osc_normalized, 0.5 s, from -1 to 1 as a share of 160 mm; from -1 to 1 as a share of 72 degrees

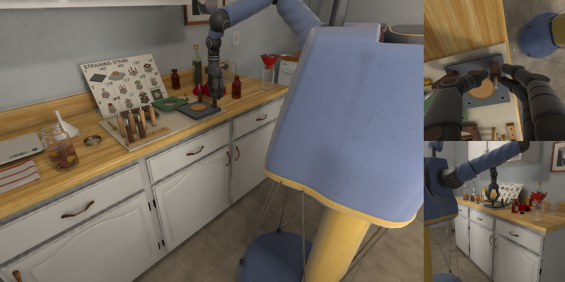R 590 -194 1015, 0 0 -100, -85 52 0, 25, tips 0 -24 177, 15 23 178, -15 23 178. Base. Camera -37 776 1426, 48 -71 -52, -84 -54 -2

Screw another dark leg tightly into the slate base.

[-0.002, 0.021, 0.004, -0.004, -0.004, 0.729, 0.68, 0.000, 0.000, 0.000, 0.000, 0.000, 0.000, 0.000, 0.000, 0.000, 0.000, 0.000, 0.000]
